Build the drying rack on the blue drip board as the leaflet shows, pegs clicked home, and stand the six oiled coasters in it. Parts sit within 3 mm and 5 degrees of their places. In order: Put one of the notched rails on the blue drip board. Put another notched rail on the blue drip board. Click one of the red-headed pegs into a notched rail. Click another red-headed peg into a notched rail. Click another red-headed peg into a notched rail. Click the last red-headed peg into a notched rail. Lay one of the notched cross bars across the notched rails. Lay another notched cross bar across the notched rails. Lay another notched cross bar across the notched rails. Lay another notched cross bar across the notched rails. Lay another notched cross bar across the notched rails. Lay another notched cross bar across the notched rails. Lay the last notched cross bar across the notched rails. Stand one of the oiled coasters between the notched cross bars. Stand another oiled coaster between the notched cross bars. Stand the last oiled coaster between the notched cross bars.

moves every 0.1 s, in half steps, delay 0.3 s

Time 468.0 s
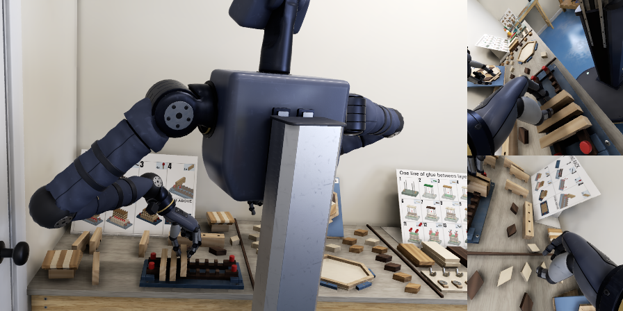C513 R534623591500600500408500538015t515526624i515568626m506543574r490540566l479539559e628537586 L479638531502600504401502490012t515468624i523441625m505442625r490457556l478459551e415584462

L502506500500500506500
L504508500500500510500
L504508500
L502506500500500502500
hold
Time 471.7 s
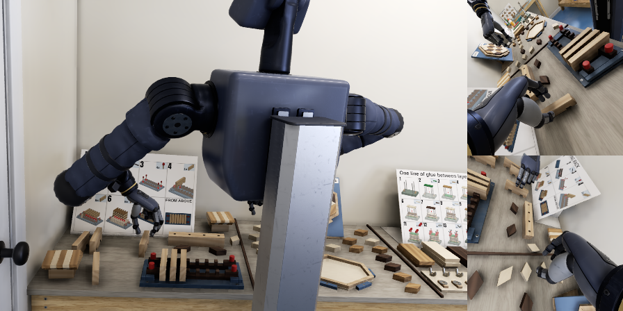C513 R535623591500600500408500538015t515526624i515568626m506543574r490540566l479539559e628537586 L443640568500600500400500493029t516475624i524431625m506432625r490460566l479461559e415582492

L500514500
L498526498t499496500i500504500m500503500
L498522498t499495500i500505500m500504500
L500514500i500505500m500504500
Lt500495500i500505500m500504500
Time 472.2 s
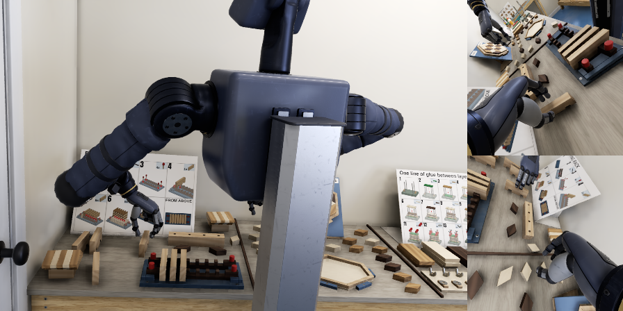C513 R535623591500600500408500538015t515526624i515568626m506543574r490540566l479539559e628537586 L443642568500600500400500493029t516475624i524431625m506432625r490460566l479461559e415583493

L500502500500498502500t500496500i500505500m500504500
Lt500496500i500505500m500504500
L500500500500500500500t500500499i500506500m500504500
Li499500500m500505501
L500496500t501494499i499503499m500501500
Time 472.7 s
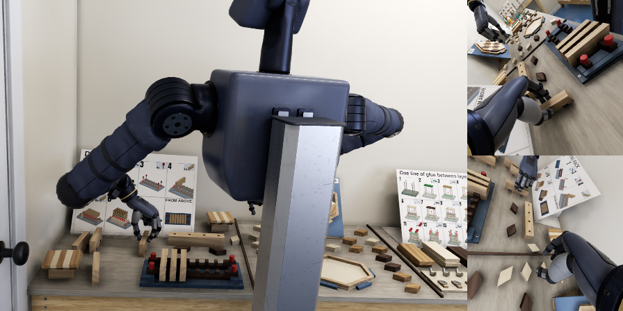C513 R534623591500600500408500538015t515526624i515568626m506543574r490540566l479539559e628537586 L442645568499600500400499492016t515469625i524439626m506438625r490460566l479461559e416584493

L502474498t501486497i499504498m500502498r500500498l500500498
L506448494t502480494i499508497m499505496r500500497
L526426478i498509497m499507496l501500497
L550418460500498500500i498510496m499509496r500500497
L568426444t502484495r500500497l501499498
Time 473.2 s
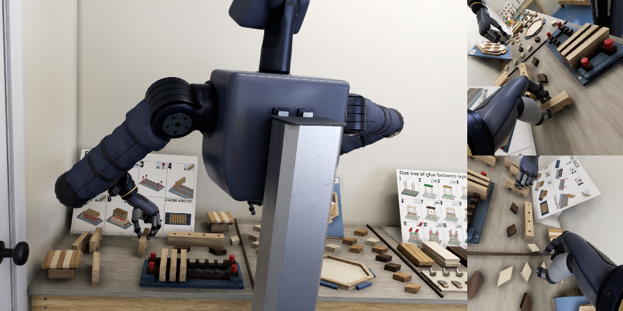C513 R534623591500600500408500538015t515526624i515568626m506543574r490540566l479539559e628537586 L443641567499600500400499492013t515468624i524440626m507439625r490460565l478461559e416583492

L580442434500498498500l501499498
L588460428498496498500i498510497r500500497l500500498
L592474428m500508497l500500498
L592492426500498498500
L590510428500496498500i499509497r500499497l500499498
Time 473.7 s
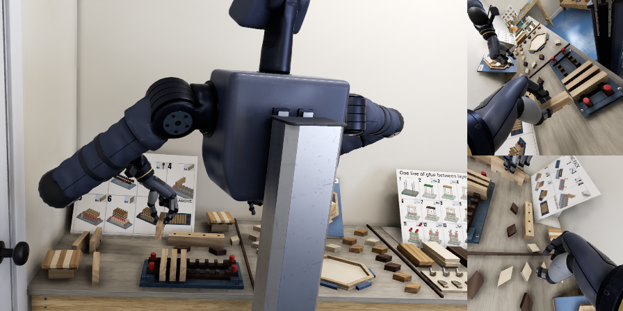C513 R535623590500600500408500538015t515526624i515568626m506543574r490540566l479539559e628537586 L460622554499600501400499490012t514467624i524441625m506440625r490460561l479460555e411580482

L578534438
L560552452
L534554472t502483494r500499499l500499498
L512546490500498500500
L502528498
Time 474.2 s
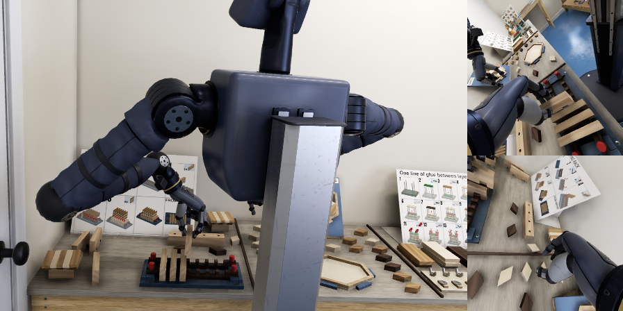C513 R535623590500600500408500538015t515526624i515568626m506543574r490540566l479539559e628537586 L483625535500600500401500487012t514467624i524441626m506440625r490459557l478459552e414584472

L500510500r499499499
L500502500
hold
L500500500
hold
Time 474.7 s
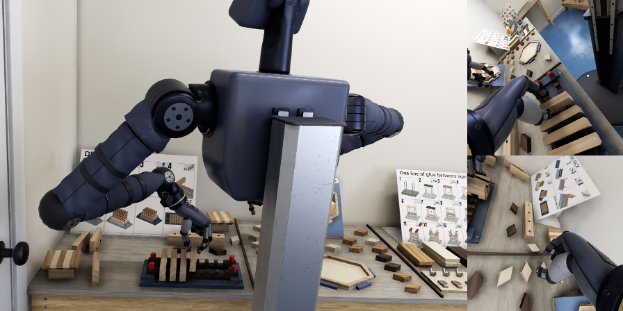C513 R534623591500600500408500538015t515526624i515568626m506543574r490540566l479539559e628537586 L486634533500600500401500487012t514467624i524441626m506440625r490458556l478458551e418587468

L500500500
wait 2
L498506498498496496500
L496512498496492492500
L496518500496494494500
L498522500
L502516498
L500508500
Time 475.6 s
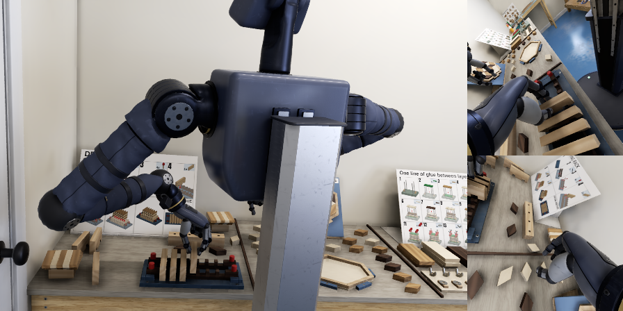C513 R535623591500600500408500538015t515526624i515568626m506543574r490540566l479539559e628537586 L486635532503600498401503484012t514467624i524441626m506440625r489458556l478458551e418587466

L500504502
L500504502
L502506500500500506500
L504506500500500510500
L504506500
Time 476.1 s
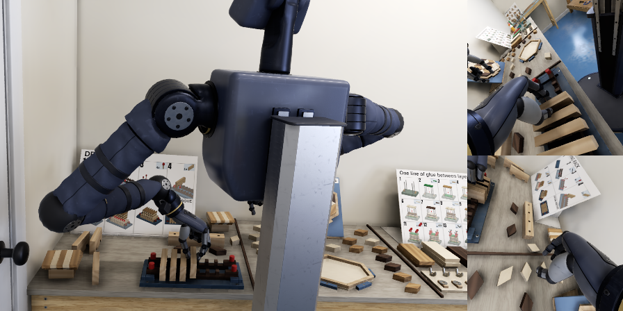C513 R535623591500600500408500538015t515526624i515568626m506543574r490540566l479539559e628537586 L486639532504600498402503483012t514467624i524441626m506440625r489458556l478458551e419587466

L502506500500500502500
hold
hold
Lt502488497i498507498m500507497r500499500
Lt501496499i499502499m500502499r500499500
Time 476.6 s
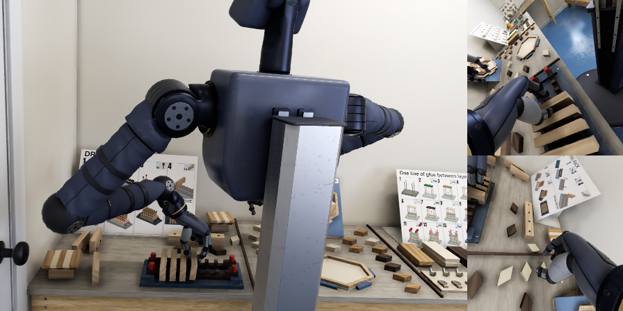C513 R535623591500600500408500538015t515526624i515568626m506543574r490540566l479539559e628537586 L487640533499600498402498483012t514467624i524441626m506440625r489458556l478458551e420589467

Lt500501500i500499500m500499500r500501500
L500500498t500502500i501498500m500498500r500501500
Lt500503500i500497500m500497500
Lt500504500i500496500m500496500
Lt501507500i500494500m500495500r500500503l500502503
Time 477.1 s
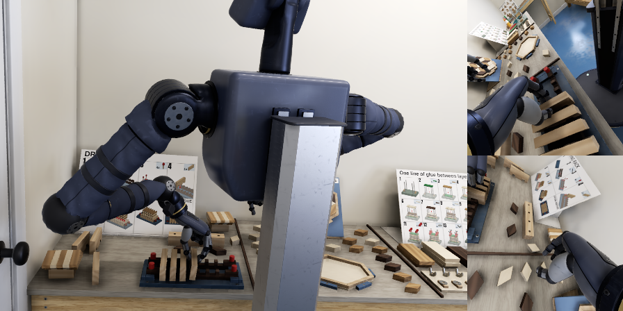C513 R535623591500600500408500538015t515526624i515568626m506543574r490540566l479539559e628537586 L487640533499600498402498483014t514468624i524439626m506439626r490458556l478458551e420589467

L498500500t501508501i500495500r500501503l500501503
Lt502509501r500501507l501502506
Lt502509501l501501503
Lt502510501l500500502
L496500498r500500502l501501503
